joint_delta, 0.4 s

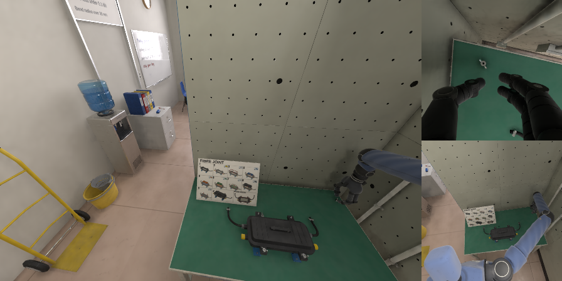R joints 81 52 -114 49 -62 15 -98, 812 -765 77, -1 1 -100, -99 -17 1, 26, tips 0 -25 177, 15 23 178, -15 23 178. Torso joints 896. Base. Camera 146 2 929, 81 12 -57, 14 -99 -1

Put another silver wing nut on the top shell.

R487473497437505518495501t500500500i500500500m500500500
